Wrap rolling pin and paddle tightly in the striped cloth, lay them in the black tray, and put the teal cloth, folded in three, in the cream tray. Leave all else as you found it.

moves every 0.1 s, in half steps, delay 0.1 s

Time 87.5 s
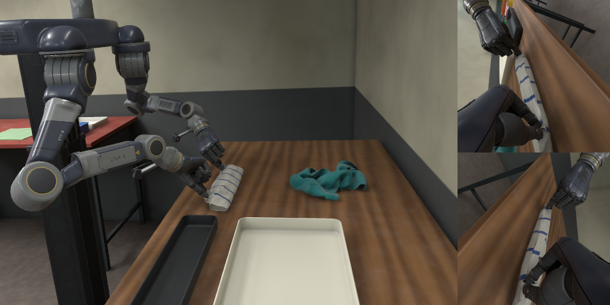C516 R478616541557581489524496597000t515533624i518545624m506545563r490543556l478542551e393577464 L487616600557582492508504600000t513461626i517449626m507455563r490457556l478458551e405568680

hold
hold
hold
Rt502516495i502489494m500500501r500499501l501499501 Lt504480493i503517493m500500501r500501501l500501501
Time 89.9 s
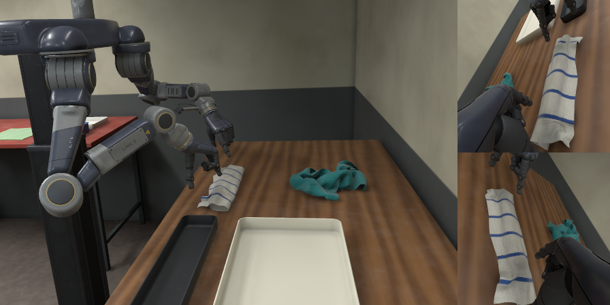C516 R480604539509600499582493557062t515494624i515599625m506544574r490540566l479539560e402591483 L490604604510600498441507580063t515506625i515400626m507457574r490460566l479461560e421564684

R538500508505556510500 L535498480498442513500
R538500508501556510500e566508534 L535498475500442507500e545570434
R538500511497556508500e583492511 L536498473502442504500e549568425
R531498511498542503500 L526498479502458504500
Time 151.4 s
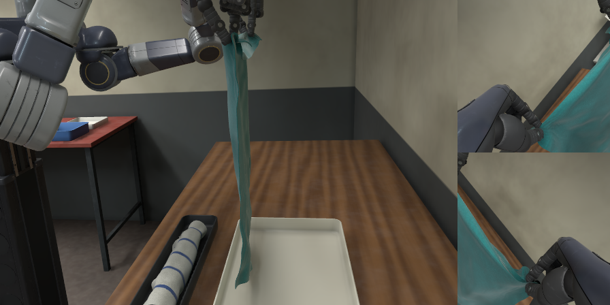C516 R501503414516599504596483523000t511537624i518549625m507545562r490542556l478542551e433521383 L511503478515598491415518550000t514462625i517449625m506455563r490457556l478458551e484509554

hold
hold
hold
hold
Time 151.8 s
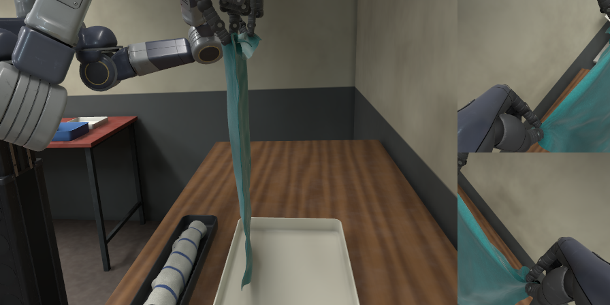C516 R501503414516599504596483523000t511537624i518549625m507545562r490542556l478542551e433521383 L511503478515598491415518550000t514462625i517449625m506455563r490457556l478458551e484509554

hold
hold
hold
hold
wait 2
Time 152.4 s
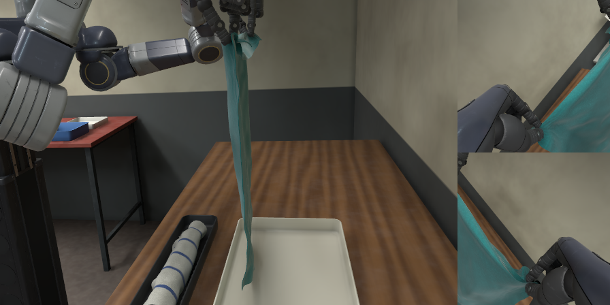C516 R501503414516599504596483523000t511537624i518549625m507545562r490542556l478542551e433521383 L511503478515598491415518550000t514462625i517449625m506455563r490457556l478458551e484509554

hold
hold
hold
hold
R495536497501502496500 L497530498498498496500
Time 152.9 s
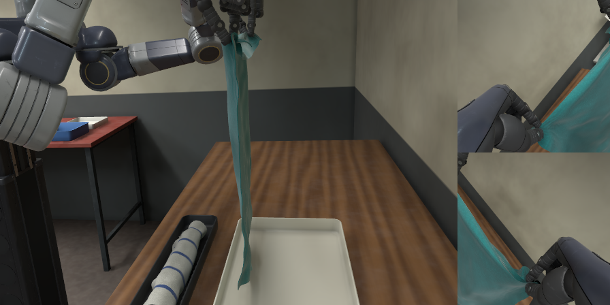C516 R501503414516599504596483523000t511537624i518549625m507545562r490542556l478542551e433521383 L511503478515598491415518550000t514462625i517449625m506455563r490457556l478458551e484509554

R495572492501506491500 L496562495497496493500
R497586491502508487500 L499574494494492491500
R503582495503510485500 L508572495490490486500
R532564495503514481500e478578507 L534558496490486482500e499548523
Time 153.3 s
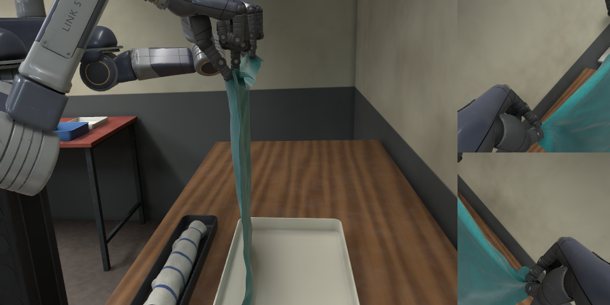C516 R502518412524597504595475518000t511537624i518549625m507545562r490543556l478542551e428535381 L511516476521597489414524546000t514462625i517449625m506455563r490457556l478458551e485518556

R562546493503516478500e493560515 L564544494490484479500e499536516
R580544490502512482500e510546521 L580544490492488483500e499538509
R588548490500506488500 L586548489497494491500e498538499
R587550487500504493500 L586550489497496493500e498536496
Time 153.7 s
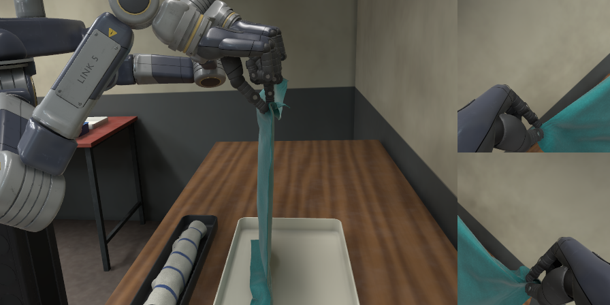C516 R519531410538592503592462508000t511537624i518549625m507545562r490543556l478542551e427551385 L529528474535592486415538535000t514462625i517449625m506455563r490457556l478458551e485530559

R582552487499504494500 L584554488e498530492
R579556489499502494500 L579558489498498496500e498530489
R578560491501502496500 L578560491498498496500e497530486
R573566490 L573566490498498496500e496530483
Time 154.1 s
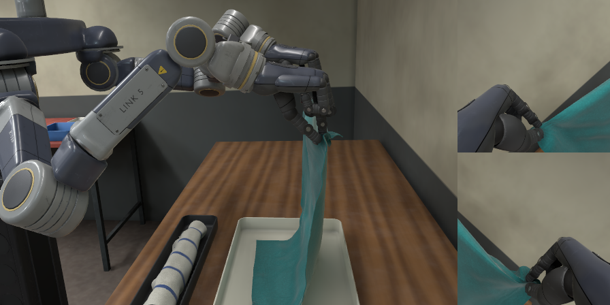C516 R536542407541591503591459506000t511537624i518549625m507545562r490543556l478542551e431555389 L546540471538591485415541533000t514462625i517449625m506455563r490457556l478458551e484535558

R557568494498502499500 L557568494
R496552502498502506500 L496550502503500507500
R433532511499502516500 L433532511506500516500
R404528516499500516500 L404528516505500515500e493520522
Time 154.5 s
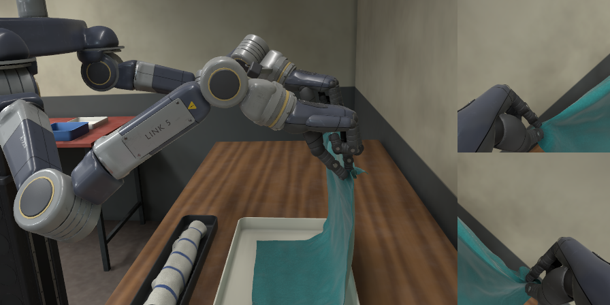C516 R539556406536593502593464505000t511537624i518549625m507545562r490543556l478542551e431561392 L548554470533594487413535534000t514462625i517449625m506455563r490457556l478458551e483542557

R403538518500500512500 L403538518505500510500e491526525
R411550516500500512500 L413552517503498509500e488534523
R419560514500500512500 L419560514503498509500e485538519
R422564514499500509500 L422564514503500509500e482542517
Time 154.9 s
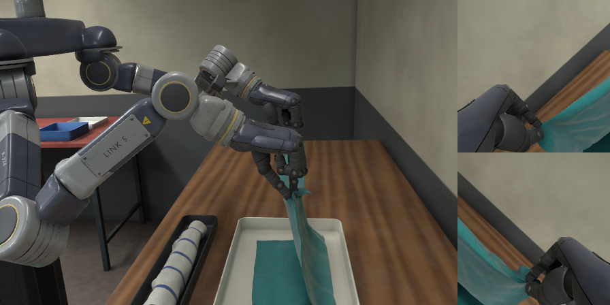C516 R520565409529596501596471505000t511537624i518549625m507545562r490543556l478542551e421569392 L530563473528596489411530534000t514462625i517449625m506455563r490457556l478458551e481547561

R422566514500498507500 L422566514503500507500e480544516
R422568514500498507500 L424566515503500507500e477544516
R425570513500500507500 L425570513503500507500e475544512
R429572514498500506500 L429574514502500504500e471546515
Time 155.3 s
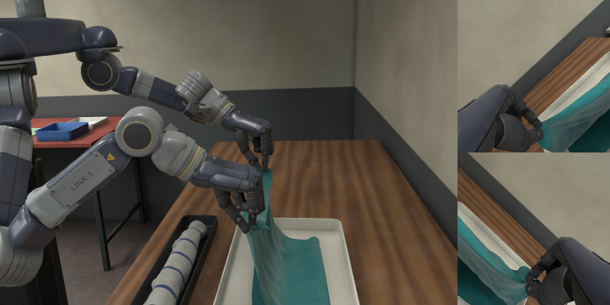C516 R503581412524597501597476505000t511537624i518549625m507545562r490543556l478542551e405582399 L513578476523597491409524534000t514462625i517449625m506455563r490457556l478458551e477557565

R439576513499500504500 L437576512502500504500e470546514
R466570509 L467572507e472538513
R499562502500500500500 L500564500500500500500e479526510
R543546492499500494500 L544546495497500493500e490512505
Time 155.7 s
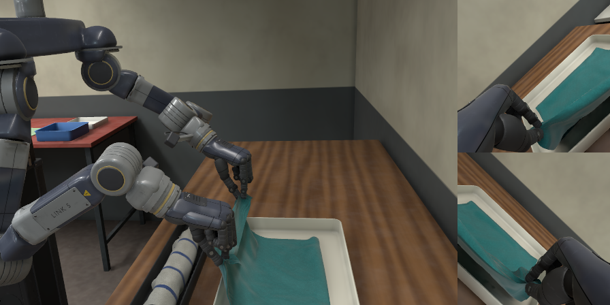C516 R493597413523597501597477505000t511537624i518549625m507545562r490543556l478542551e392593416 L503594478521597492409522534000t514462625i517449625m506455563r490457556l478458551e470566568

R577530488500498488500 L580532487496500488500
R588524486501500484500 L594530487495500485500e503498495
R585526486500500481500 L592534486492502483500e501500491
R577530488501500477500 L586538489490500479500e496510488
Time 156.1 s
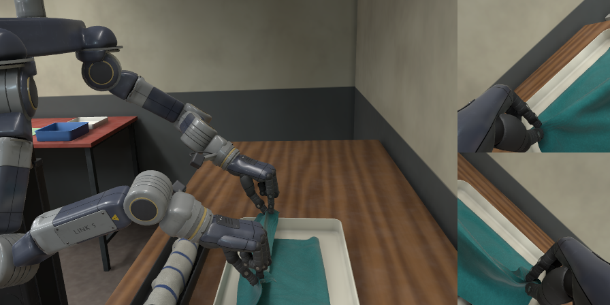C516 R510605411531595502595469505000t511537624i518549625m507545562r490543556l478542551e396592414 L521603475529595489411531534000t514462625i517449625m506455563r490457556l478458551e469568568

R571536489501500472500 L580542490490500475500
R560542492503500466500 L568548491489500469500
R548540493501500465500e504494491 L552548493487500468500
R525526495500502478500 L527530496491500480500
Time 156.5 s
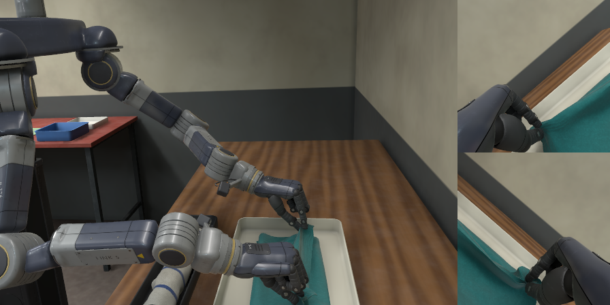C516 R526614409550586503586450506000t511537624i518549625m507545562r490543556l478542551e401591413 L538613472547586483419550531000t514462625i518449625m506455563r490457556l478458551e466572564

R506506494 L507508500
hold
R498496503501500498500 L498498503498500499500
L499498502
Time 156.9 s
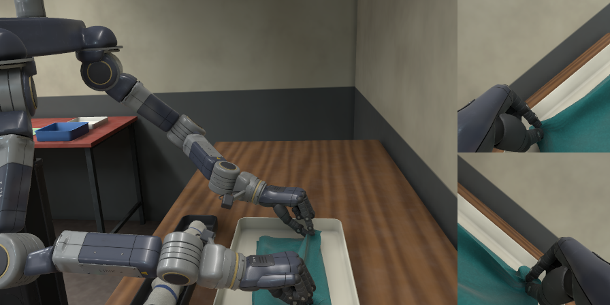C516 R528616408556583503583444505000t511537624i518549625m507545562r490543556l478542551e401590411 L541616472552583480422556530000t514462625i518449625m506455563r490457556l478458551e464576562

hold
hold
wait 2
L500496500
hold
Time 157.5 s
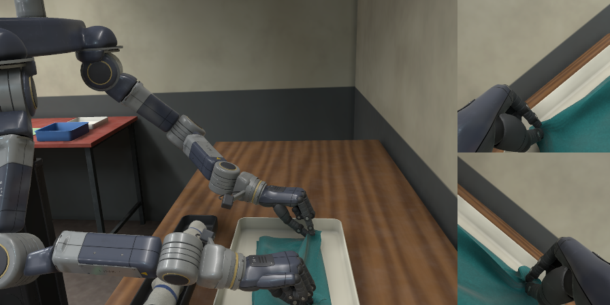C516 R528616408556583503583444505000t511537624i518549625m507545562r490543556l478542551e401590411 L541616472552583480422556529000t514462625i518449625m506455563r490457556l478458551e464576562

Rt505519493
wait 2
Rt505517494i502485493m500500501 Lt503482494i502515494m500500501r500501501l500500501
Rt504508497i500497498m500499505r500500502l500500502 Lt502492497i500504498m500501505r500502503
Rt504498499i498510500m500499506r500498507l501497505 Lt501504499i498492500m500502510r500501505l501502505
Rt504494500i498514500m500498508r500498509l501497507 Lt500508500i496488500m500500508r500502506l501502508
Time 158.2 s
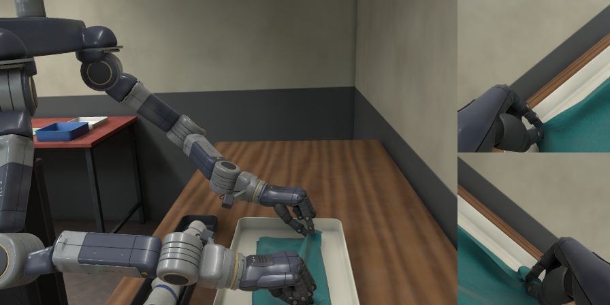C516 R528616408556583503583444505000t511537624i517550625m507544565r490542557l478542552e401590411 L541615472552583480422556529000t514462625i518448626m506456565r490458558l478458551e464576562

Rt504492500i497515500m500499508l501498506 Lt501509500i497488500m500500506r500501504l501502507
Rt501494501i498509501r500500504 Lt500506500r500500502
Ri499503501m500500502 Lt500502500i500497500r500500502
Rm500501501l500500501 Lm500501501r500500502l500500501
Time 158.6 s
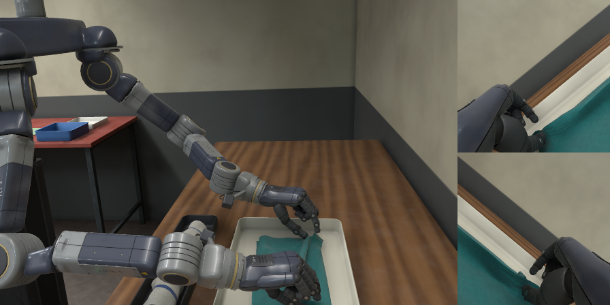C516 R528616408556583503583444505009t515530624i515565625m507543574r490541565l479539559e401590411 L541615472552583480422556529009t515470624i515436625m506456573r490459563l479461559e464576562

R511490498499500504500t500499500i500501500 L504490501501500503500t500502500i500499500r500500502
R535474494499500509500 L517474499505500508500m500500501r500500502
R538454496499500516500 L520454499506500516500e543450497
R519436500500500526500 L510436499508500524500r500501501e550432499
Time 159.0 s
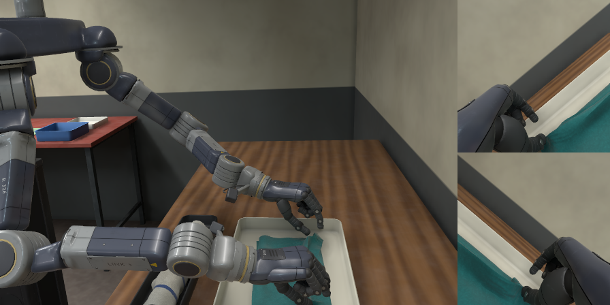C516 R534611407550587503587450505011t515529624i515565626m507544575r490541566l478539559e408587407 L544610471547587483419550531011t515472624i515436625m506456574r490459565l479461560e469570562

R497422501498502532500t500498500i500501500 L497422501510500528500t500501500i500498500e550424499
R484416502496500531500 L486418503512502529500
R475418503496498531500t500496500i500504500 L472420506513504532500t500504500i500495500
R459422504498498532500 L457422510513504532500
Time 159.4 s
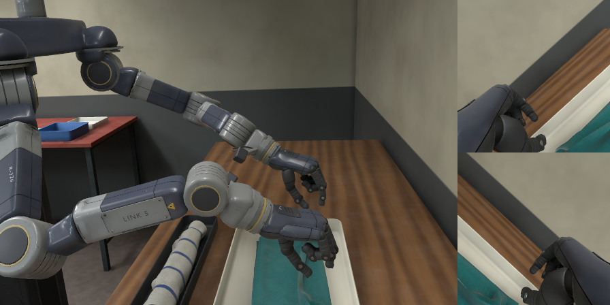C516 R532596407531595501595469506013t515527624i515566626m507544575r490541566l478539559e416580401 L542596472529595489411531534013t515472624i515434625m506456575r490460566l479461560e477558562

R443428503499496531500t500495500i500506500 L444428516510504528500t500506500i499494500e519446508
R434434502499496528500i500504500 L435436522510504525500t500504500e514454511
R427440503498496525500t500495500i500505500e498458466 L429442525509504523500t500505500i499496500e510464511
R421446504499494521500e492464468 L426446526509504520500i500497500e505472510
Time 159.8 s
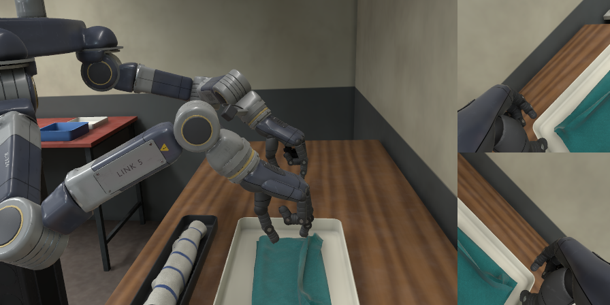C516 R516579407507600500599493508021t515522624i515572626m507544575r490541566l478539559e420567391 L526579476507600497409507540022t515479624i515428625m506456575r490460566l479461560e481544565

R437462502499496516500 L442460520505502515500e503478509
R468484501 L474484511503500507500e502492501
R493496500501498503500 L495498504e500500500
R501500503
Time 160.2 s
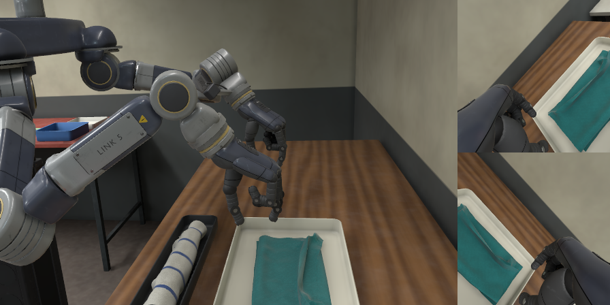C516 R508574407500600500600500510025t515520624i515575626m507544575r490541566l478539559e418564388 L519574479501600500409501541025t515481624i515426625m506456575r490460566l479461560e482541566

R501500503
hold
hold
hold
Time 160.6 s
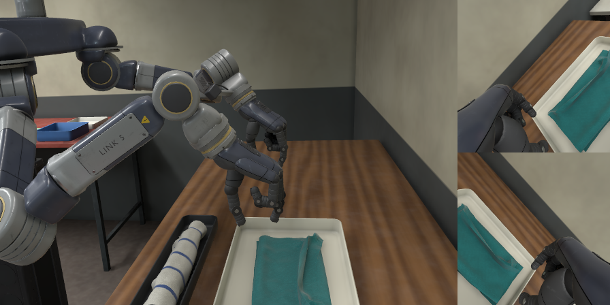C516 R508574407500600500599500511025t515520624i515575626m507544575r490541566l478539559e418564388 L519574479501600500409500541025t515481624i515426625m506456575r490460566l479461560e482541566

L498500503
hold
hold
hold
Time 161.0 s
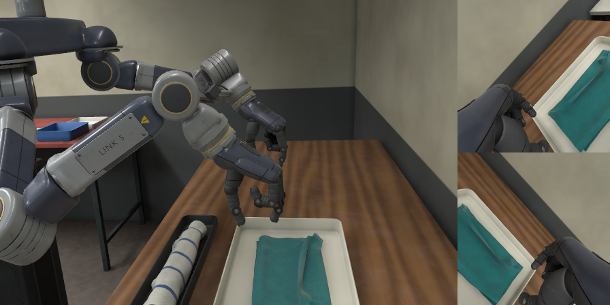C516 R508574407500600500599500511025t515520624i515575626m507544575r490541566l478539559e418564388 L519574479501600500409500541025t515481624i515426625m506456575r490460566l479461560e482542566

hold
hold
hold
hold
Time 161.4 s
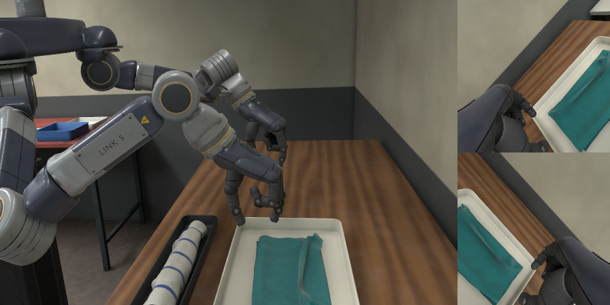C516 R508574407500600500599500511025t515520624i515575626m507544575r490541566l478539559e418564388 L519574479501600500409500541025t515481624i515426625m506456575r490460566l479461560e482542566

done
